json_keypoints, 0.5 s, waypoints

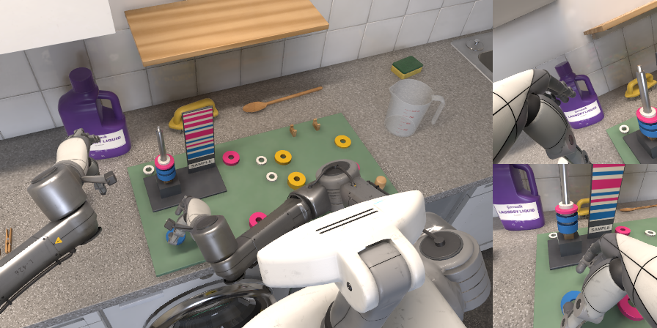R 549 111 66, 32 48 -82, 83 -55 0, 33, tips 14 17 124, 16 85 126, 7 47 80, -11 43 71. L 652 236 246, 32 -28 -91, -94 5 -34, 104, tips 9 10 133, 25 -112 135, 6 -113 135, -11 -113 131. Camera -78 221 1054, 57 -28 -77, -41 -91 3
{"right": {"points": [511.1, 53.9, 163.7, 527.4, 126.1, 65.6, 571.5, 96.7, 65.6], "thumb": [13.9, 16.6, 124.4], "index": [16.0, 84.7, 125.9], "middle": [7.0, 46.9, 79.9], "ring": [-10.8, 43.4, 71.0]}, "left": {"points": [613.8, 270.2, 354.6, 593.6, 239.6, 224.7, 709.7, 233.3, 267.0], "thumb": [8.8, 9.9, 133.1], "index": [24.9, -112.4, 134.9], "middle": [6.5, -112.6, 135.3], "ring": [-11.4, -113.2, 131.3]}}

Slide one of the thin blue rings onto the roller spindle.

{"right": {"points": [507.2, 55.3, 131.0, 523.2, 127.4, 32.8, 567.2, 98.1, 32.7], "thumb": [13.2, 16.7, 124.3], "index": [16.0, 84.9, 125.9], "middle": [7.0, 47.3, 79.6], "ring": [-10.8, 43.4, 71.1]}, "left": {"points": [614.2, 270.3, 354.3, 594.0, 239.7, 224.3, 710.1, 233.3, 266.7], "middle": [6.5, -112.5, 135.3]}}
